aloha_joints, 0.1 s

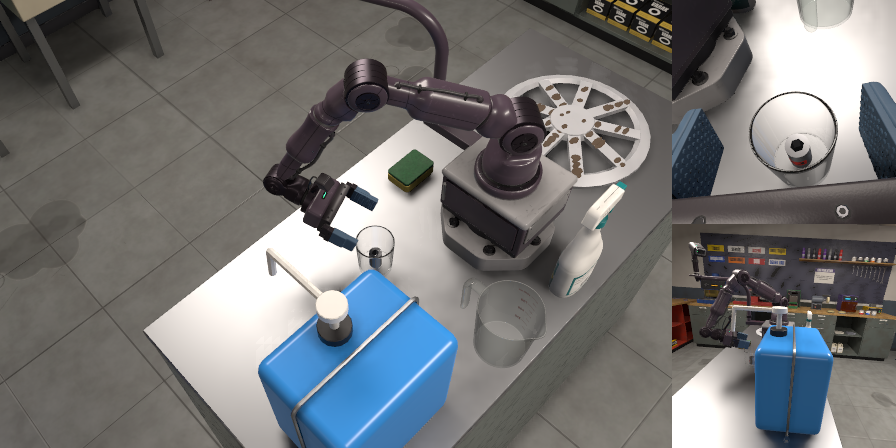R joints 40 60 -4 89 26 101 11, 267 -144 1043, -36 88 -31, 93 38 0, 94. Camera 767 400 2084, -36 -45 -82, -72 69 -6
[0.692, 1.042, -0.066, 1.561, 0.459, 1.766, 0.191, 1.00]

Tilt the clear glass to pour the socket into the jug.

[0.713, 1.085, -0.073, 1.500, 0.462, 1.786, 0.192, 1.00]
